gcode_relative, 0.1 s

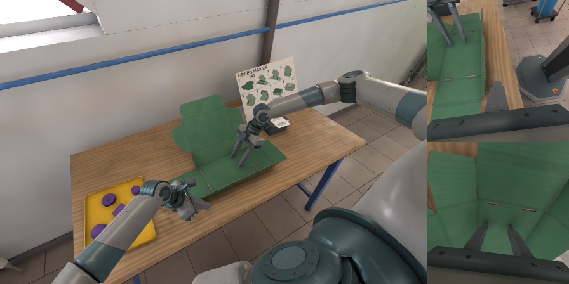R 605 -51 19, 0 43 -90, -100 1 0, 56. L 450 194 48, -1 -58 -82, -100 2 0, 0. Base. Camera 91 336 762, 64 -33 -70, -48 -88 -3

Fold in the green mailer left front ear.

T1 G91 G1 X-0.5 Y-0.6 Z0.8 A0.0 B0.0 C0.0 S55.9
T2 G91 G1 X13.4 Y-0.5 Z-0.1 A0.0 B0.0 C0.0 S0.4
